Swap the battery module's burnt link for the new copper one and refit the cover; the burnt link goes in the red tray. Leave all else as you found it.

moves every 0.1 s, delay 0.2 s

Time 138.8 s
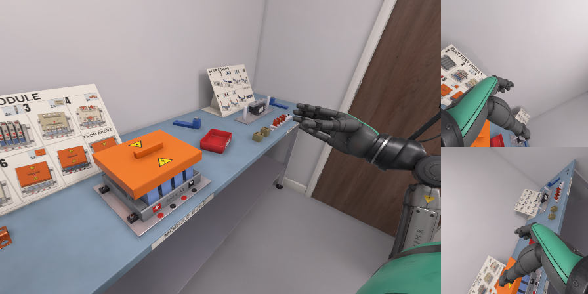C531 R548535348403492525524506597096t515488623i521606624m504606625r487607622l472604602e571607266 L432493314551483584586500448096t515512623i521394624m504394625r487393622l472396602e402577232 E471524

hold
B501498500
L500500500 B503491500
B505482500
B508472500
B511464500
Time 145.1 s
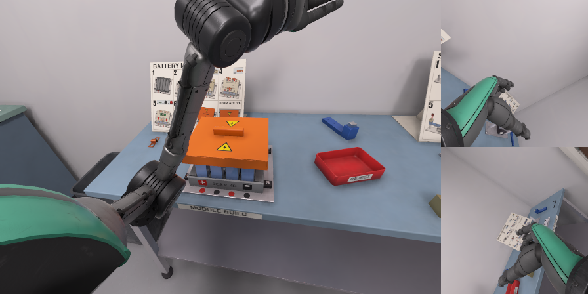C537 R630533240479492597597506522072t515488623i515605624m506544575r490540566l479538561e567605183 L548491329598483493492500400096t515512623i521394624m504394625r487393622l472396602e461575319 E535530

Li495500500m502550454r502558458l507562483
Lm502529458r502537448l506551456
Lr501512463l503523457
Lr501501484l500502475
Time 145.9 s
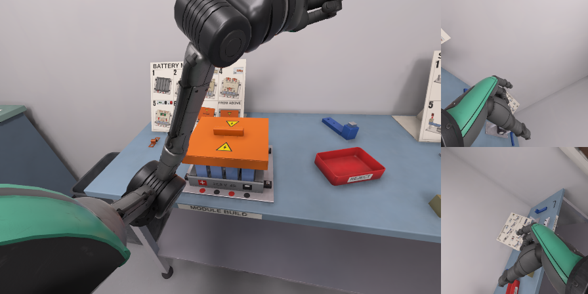C537 R630533240479492597597506522072t515488623i515605624m506544575r490540566l479538560e567605183 L548491329598483493492500400072t515512623i515395624m506457575r490460567l478462562e461575319 E535530

R496501507499499499500t500509502i500486502 L494504504500499501500t500491502i500514502l500499498
R493503515499497498500t500511501i500484501 L488508508499498503500t500489501i500516501
R487504525498494497500t500512500i500488500 L478513514499496505500t500488500i500512500
R482506534497492496500t500510500i500489500 L471518520499495507500t500490500i500511500
R478508543495491495500t500511500i500490500 L464523525498494508500t500489500i500512500
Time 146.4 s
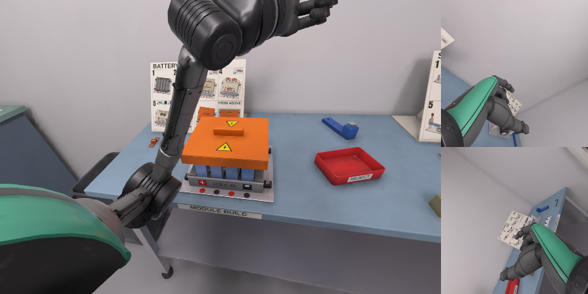C537 R628534244476493597597505524054t515498625i515589626m506544575r490540566l479538560e567605184 L545494331599485494494499400054t515502625i515411626m506456575r490460566l479461560e458576318 E535530

R476509548495490495500t500512500i500496500e503500508 L461526527498494509500t500488500i500511500e457507490
R474509550495490495500t500510500i500496500e506500510 L459527527498493509500t500489500i500512500e455507486
R473509550495490494500t500503500i500493499m500500499l500501499e507499511 L459527527498493510500t500490500i500506500
R472509549495490494500t501515498i502479496m500500497r500500498l500500498e510498510 L458528526498493510500t500491500i500506500
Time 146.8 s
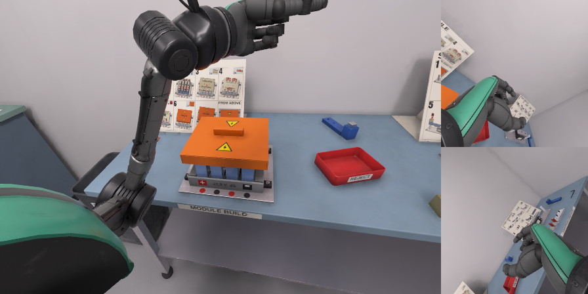C537 R619537262463501593593500537035t515512625i515579626m506544575r490540566l479538560e567605185 L530504341600497503503496400033t515488625i515425626m506456575r490460566l479461559e444579315 E535530

R472509549495489494500t500502500i500501500m500500499r500500501l500500499e512496512 L458528526498493510500t500490500
R471509549495489494500m500500501r500500501e514496515 L457529525498492510500t500497499i500508498m500500499r500500499
R470509548495489494500l500500501e514495518 L457529524497492510500t501485496i502518495m500500497r500500497l500500498
R469510547494490495500e513495520 L457530522497492511500t500499500i500501500m500500499r499500500l500501500
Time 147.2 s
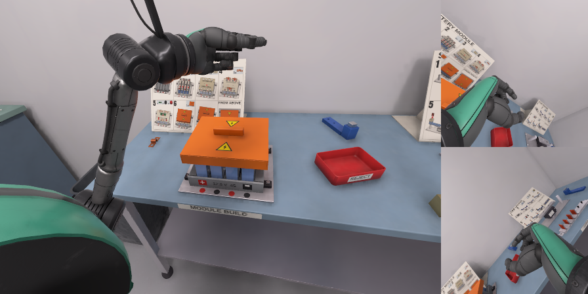C537 R607541282450511586586496551022t516520624i516571625m506544573r490540566l479539559e571605190 L513515352599510512513494401018t515477625i515432626m506456575r490460566l479461559e428582308 E535530

R468509547495490494500e513493523 L456529521498492511500t501491498i501504499m500500499r500500499l500500499
R467509547495490494500e512493525 L455530520498492511500t499505502i499489503m500500502r500500501l500500501
R466509546495490494500e511492528 L455531518497492510500i499493501r500500501
R465509545495490495500e508491530 L455530517497492510500
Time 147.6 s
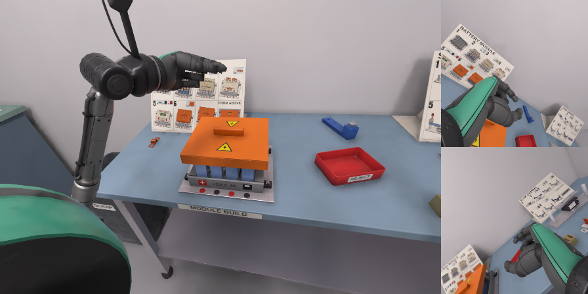C537 R593545300439521577577493563029t515516625i515577625m506544574r490540566l479539560e576602197 L495528361594525522525494403006t516469623i516440624m506456573r490460565l479461559e420586298 E535530

R464509544495490495500e506491532 L455530515498492511500
R462509543495490494500e504490533 L455531514498492511500
R461508542495490494500e502489534 L455531512497492511500
R460507542495489494500e502486534 L455531511497492511500
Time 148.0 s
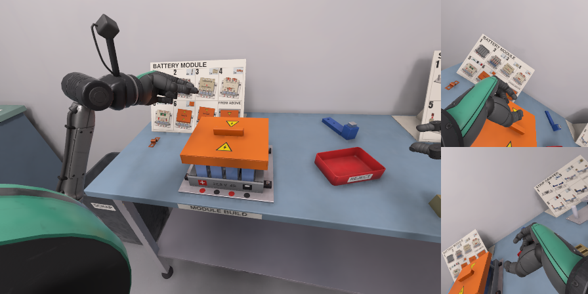C537 R578549318431531565566492574029t515516625i515578625m506544574r490540566l479539560e579599209 L476541368587539531536495407015t515474625i515433625m506456574r490460566l478461559e415590288 E535530

R459508541495490495500e509481530 L455530510497492511500
R458508540495490495500e516477528 L459528509498493510500
R458508539495490495500e515474529 L465524507498494508500
R457508538495490495500e514470531 L474518505499495506500
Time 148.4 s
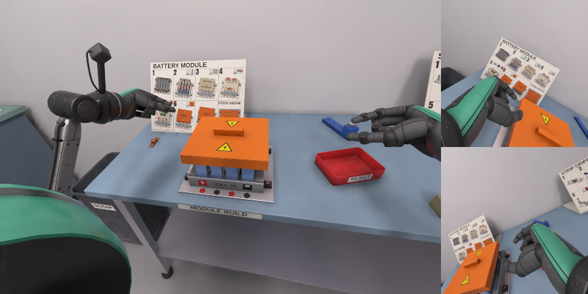C537 R561553334425541552554492584029t515516625i515578625m506544574r490540566l479539560e581594222 L458554372576552538546497411015t515475625i515433625m506456574r490460566l478461559e413592279 E535530

R456507538496490494500e513464532 L482511503499496504500
R456508537496491494500e511460533 L491506502
R456507537496491495500e504457535
R456507536495491496500e495457537 L500500500500500501500
